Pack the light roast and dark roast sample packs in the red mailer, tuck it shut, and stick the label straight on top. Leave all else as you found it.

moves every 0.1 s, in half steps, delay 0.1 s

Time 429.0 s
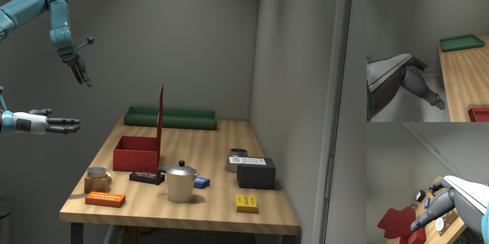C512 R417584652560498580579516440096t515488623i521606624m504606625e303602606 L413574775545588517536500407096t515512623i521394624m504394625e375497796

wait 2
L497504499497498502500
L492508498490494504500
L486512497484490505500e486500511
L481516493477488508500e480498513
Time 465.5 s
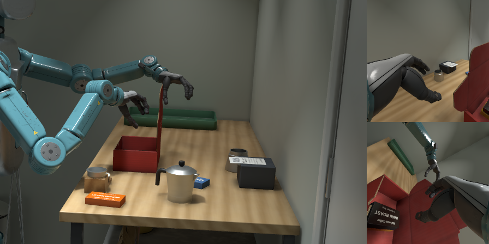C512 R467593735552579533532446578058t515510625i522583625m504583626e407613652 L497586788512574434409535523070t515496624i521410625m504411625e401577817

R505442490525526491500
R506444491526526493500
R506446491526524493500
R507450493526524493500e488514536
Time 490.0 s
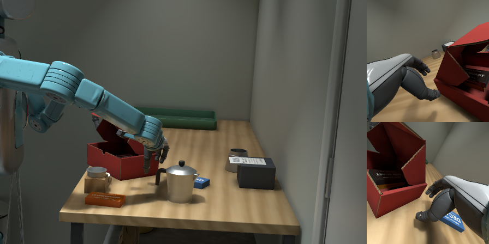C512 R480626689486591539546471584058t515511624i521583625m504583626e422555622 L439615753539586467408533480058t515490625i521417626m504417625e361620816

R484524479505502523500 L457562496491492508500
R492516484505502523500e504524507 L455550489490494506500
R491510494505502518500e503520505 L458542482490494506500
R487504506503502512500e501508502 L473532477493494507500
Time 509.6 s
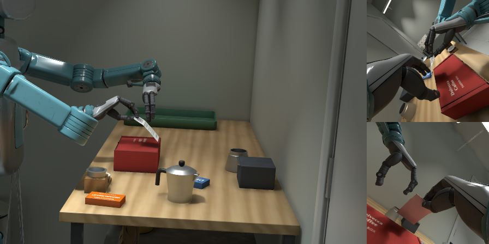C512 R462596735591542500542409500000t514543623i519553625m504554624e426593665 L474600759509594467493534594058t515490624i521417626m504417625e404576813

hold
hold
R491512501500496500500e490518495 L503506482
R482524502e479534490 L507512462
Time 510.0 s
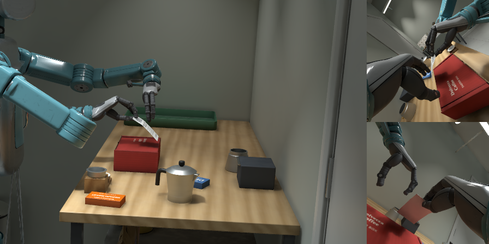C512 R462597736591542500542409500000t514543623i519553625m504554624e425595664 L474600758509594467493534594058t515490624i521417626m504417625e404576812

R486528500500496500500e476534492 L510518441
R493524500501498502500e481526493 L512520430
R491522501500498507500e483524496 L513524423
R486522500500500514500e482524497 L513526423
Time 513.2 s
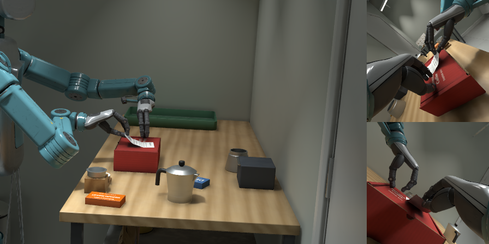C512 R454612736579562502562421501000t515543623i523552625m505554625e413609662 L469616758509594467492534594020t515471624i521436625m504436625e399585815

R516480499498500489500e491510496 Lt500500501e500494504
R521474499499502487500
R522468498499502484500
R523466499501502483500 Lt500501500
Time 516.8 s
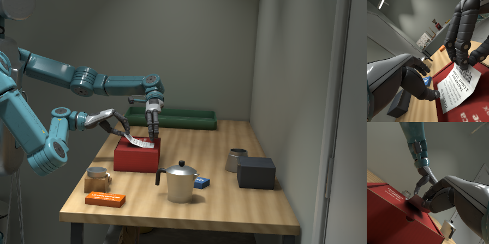C512 R455611736579561497561421495000t516542623i523552625m505553624e404617666 L478611729509594467492534594058t515490624i521417625m504417625e409576791

hold
hold
hold
L500510496
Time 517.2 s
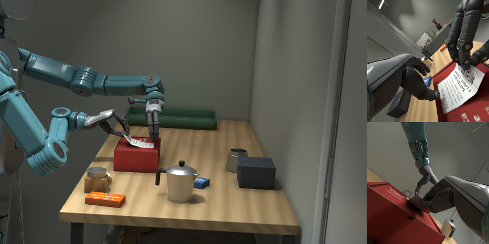C512 R455612736579562497562421495000t515542623i520552625m505553624e404617666 L479611729509594467492534594058t515490624i521417625m504417625e409576791

L499520491
L499522491
L498516494
L499510498
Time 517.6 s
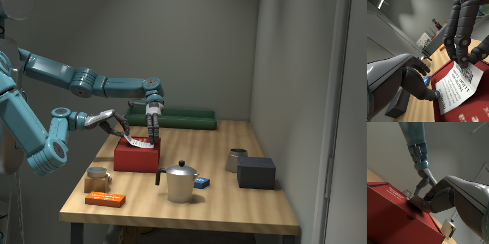C512 R455612736579562497562421495000t515542623i520552625m505553624e404617666 L479614727509594467492534594058t515490624i521417625m504417625e409577789

hold
hold
Rt502507498i500494498m500497499
Rt499500500i500499500m500499500
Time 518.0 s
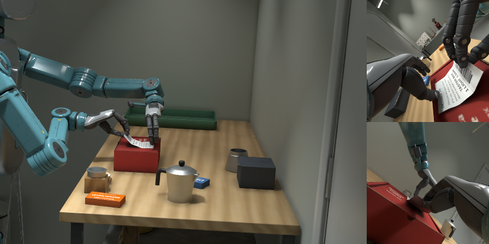C512 R455612736579562497561421495000t515542623i520552625m505553624e404617666 L479614727509594467492533594057t515489624i521417625m504417625e409577789

Rt500499500i500501500m500501500
Rt500498500i500502500m500502500
Rt500498500i500503500m500503500 Lt501501500
Rt500497500i500503500m500503500
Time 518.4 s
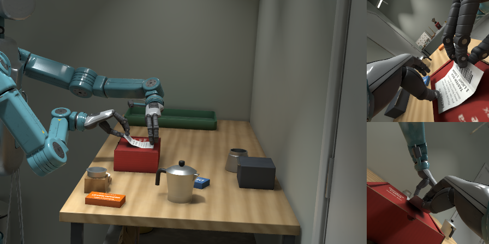C512 R455612736579562497562421495000t515540623i520553625m505555624e404617666 L479614727509594467492533594057t515489624i521417625m504417625e409577789

Rt500492500i500507500m500506500 Lt501501501
Rt500491500i501507500
Rt500491501m499504501
Rt501493501
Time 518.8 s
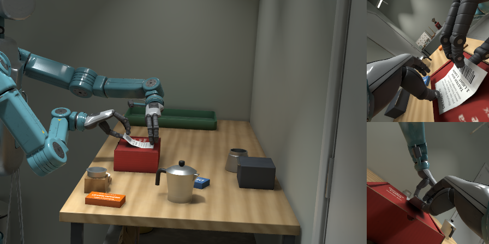C512 R454612736579562497562421495013t515532624i520560625m505561624e404617666 L479614727509594467492533594058t515490625i521417625m504417625e409577789

R496498500t501492501i500504501m499504501
R486494500t501493500i500504500m500504500
R476490499 Lt501501500
R467488500t500501500
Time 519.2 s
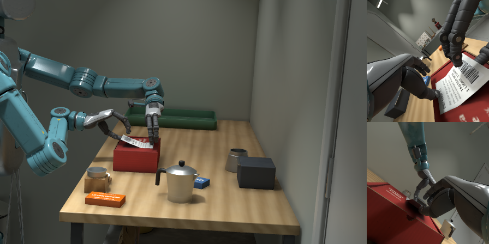C512 R452611735579562497562421495026t515524624i521564625m504565625e403618667 L479614727509594467492533594057t516489625i521417625m504417625e409577789

R467488500t500504500e475516509
R469490501t500505500e470518509 Lt500502499
R478492500
R490496499 Lt499502499
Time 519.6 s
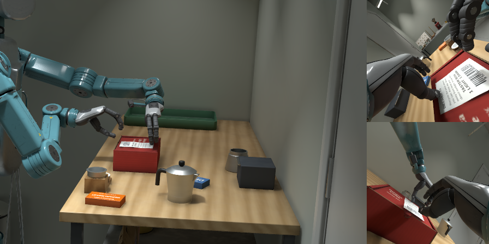C512 R446609736579562497562421495023t516527624i521565625m504565625e398621668 L479614727509594467492533594057t516489624i521417625m504417625e409577789

hold
hold
Lt499501501
hold
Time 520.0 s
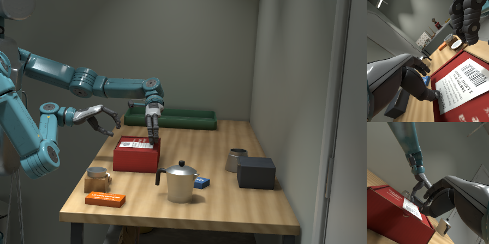C512 R445608735579562497562421495023t516528624i521565625m504565625e398621668 L479614727509594467492533594058t516490624i521417625m504417625e409577789

hold
hold
Lt499502500
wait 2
R500500488500506500500t499494500i500506500m500506500e482508502 L497498499e501496509
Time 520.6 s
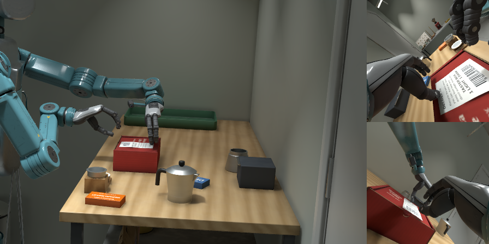C512 R445608736579562497561421495023t516528624i521565625m504565625e398621668 L478614727509594467492533594058t516490624i521417625m504417625e409577789

R500500474498514501500t499488500i500512500m500512500e467518504 L491490501
R499498461499520503500t500483500i500517500m500517500e458520505 L469490501t499501500
R498496452499526503500t500482500i500518500m500518500e457520506 L448500500t500499500
R496496441501530502500t500481500i500518500m500518500e449520509 L457510499
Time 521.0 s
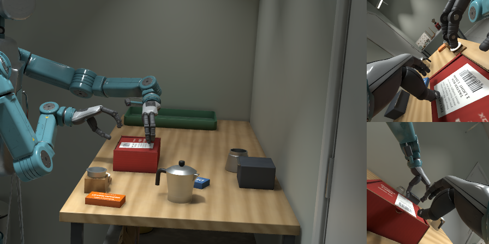C512 R445608727577563486562422487054t515513625i521582625m504582625e390624669 L473613727509594467492533594059t515491624i521417625m504417625e407580798

R496496434500534504500e444520512 L479516501
R499496427500536504500e449516513 L496512500
R498494430499538503500e455512515
R498496430499536503500m500501500e460510516 L497498499t501500500
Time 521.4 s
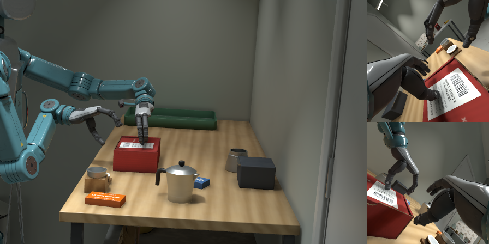C512 R444607712569565468558424471079t515499624i521594625m504594625e380628672 L470614727509594467492534594057t514489624i521417625m504417625e405582801

R498496435500534504500e464508518 L492490498
R498496442499530503500e469504518 L475490497
R498496452499526503500e481500512 L460498500
R498498463498520501500e494500506 L466510503
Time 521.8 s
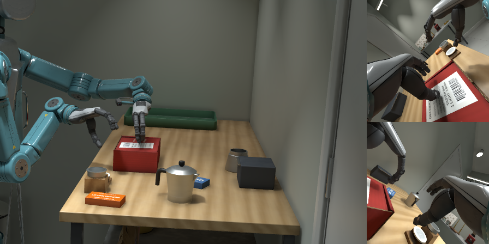C512 R443606699559567454553426459080t515499624i521594625m504594625e373629675 L465613727509594467492534594058t515490624i521417625m504417625e404584805

R500498474500514500500 L484516501
R501500487 L497514499
R501500494 L500506500
L497498499
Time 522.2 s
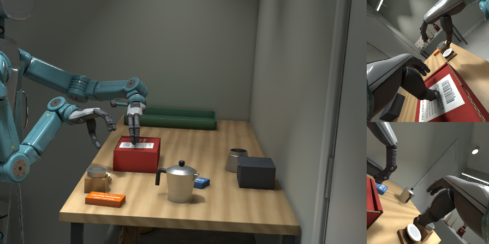C512 R443606696556567451550426455080t515499624i521594625m504594625e373629675 L463614727509594467492534594057t515489624i521417625m504417625e402585807

L492490498
L474490500
L458496501
L465510501
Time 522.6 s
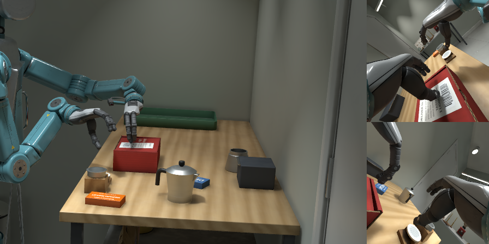C512 R443606695556567451550426455080t515499624i521594625m504594625e373629675 L458613727509594467492534594058t515490624i521417625m504417625e400586811

L485516498
R500500500 L496512498
hold
hold
hold
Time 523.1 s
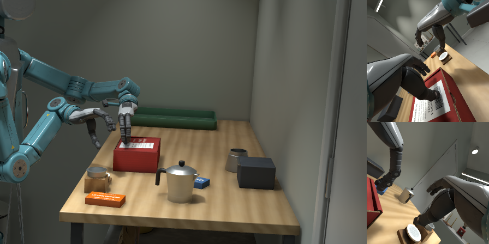C512 R443606696556567451550426455080t515499624i521594625m504594625e373629675 L456615727509594467492534594058t515489624i521417625m504417625e399588812

R502494496 L500490504t501506500i500495500m500495500
R503486493 L501474513t501513500i500489500m500489500
R504478491 L504458528
R505476490 L505456544t500507500i500493500
R507474488 L508458564
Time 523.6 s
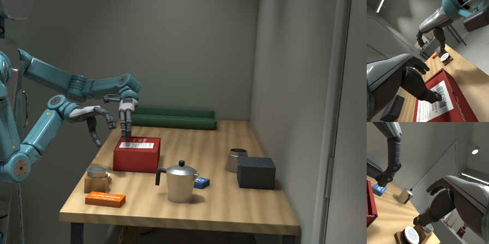C512 R443602694556567451550426455080t515499624i521594625m504594625e375629675 L456609731509594467492534594079t515501624i521407625m504407625e399585815

R506472487 L508460580e488474544
R504472488 L511462588t500499500
R504472488 L511464588
R505476490 L511466583
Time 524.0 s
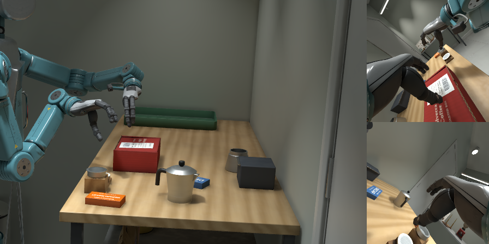C512 R444597691556567451550426455080t515499624i521594625m504594625e377628676 L458600748509594467492534594080t515501624i521406625m504406625e396580824

R504480491 L508468580
R503484493 L507472571
R501488494 L506476558
R502494496 L505484542
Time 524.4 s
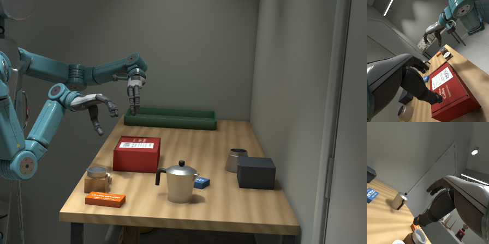C512 R445592690556567451550426456080t515499624i521594625m504594625e379628677 L460594764509594467492534594080t515501624i521406625m504406625e394576829

L505488530
R500500500 L504494517
hold
hold
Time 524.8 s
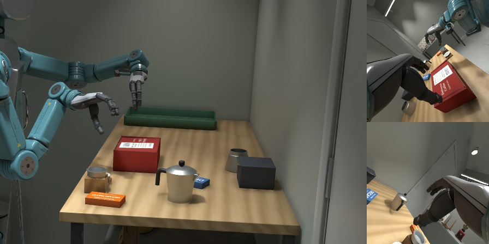C512 R445592689556567451550426456080t515499624i521594625m504594625e379627677 L461592770509594467492534594080t515501624i521406625m504406625e394575830

hold
L500500500
hold
hold
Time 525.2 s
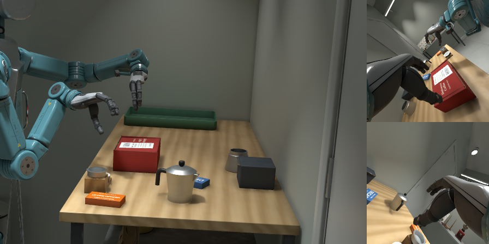C512 R445592689556567451550426456080t515499624i521594625m504594625e379627677 L461592770509594467492534594080t515501624i521406625m504406625e394575830

hold
hold
hold
hold
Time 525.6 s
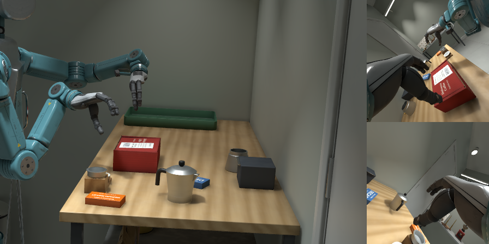C512 R445592689556567451550426456080t515499624i521594625m504594625e379627677 L461592770509594467492534594080t515501624i521406625m504406625e394575830

done
